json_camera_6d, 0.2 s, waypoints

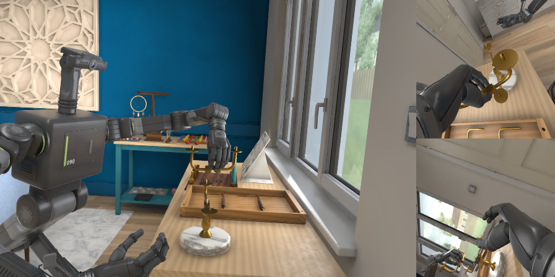R -134 228 701, 46 -50 73, 86 6 -50, 50, tips 15 14 125, 24 79 125, 6 79 125, -10 40 66, -21 39 59. L 12 102 1126, -17 98 12, -22 -15 96, 13, tips 15 -34 124, 20 -62 125, 4 -61 124, -13 -60 121, -27 -60 110. Base. Camera 499, 5 -99 -14
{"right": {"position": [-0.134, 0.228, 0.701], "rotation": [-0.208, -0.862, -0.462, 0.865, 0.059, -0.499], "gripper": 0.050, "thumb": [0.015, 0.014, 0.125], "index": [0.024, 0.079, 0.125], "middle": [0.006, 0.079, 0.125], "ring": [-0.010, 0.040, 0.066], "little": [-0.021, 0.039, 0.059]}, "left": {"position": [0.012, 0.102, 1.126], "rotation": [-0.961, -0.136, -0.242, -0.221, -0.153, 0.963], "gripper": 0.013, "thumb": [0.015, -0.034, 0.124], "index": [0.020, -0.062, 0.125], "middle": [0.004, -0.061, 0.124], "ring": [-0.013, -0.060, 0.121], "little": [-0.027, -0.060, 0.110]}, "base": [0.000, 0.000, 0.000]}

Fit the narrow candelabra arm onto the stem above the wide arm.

{"right": {"position": [-0.134, 0.229, 0.701], "rotation": [-0.210, -0.859, -0.468, 0.868, 0.056, -0.494], "gripper": 0.051, "thumb": [0.015, 0.014, 0.125], "index": [0.024, 0.079, 0.125], "middle": [0.007, 0.080, 0.125], "ring": [-0.010, 0.041, 0.065], "little": [-0.021, 0.039, 0.059]}, "left": {"position": [0.001, 0.133, 1.035], "rotation": [-0.985, -0.161, -0.057, -0.034, -0.140, 0.990], "gripper": 0.000, "thumb": [0.015, -0.056, 0.115], "index": [0.020, -0.048, 0.120], "middle": [0.004, -0.057, 0.122], "ring": [-0.012, -0.056, 0.121], "little": [-0.028, -0.061, 0.109]}, "base": [0.000, 0.000, 0.001]}
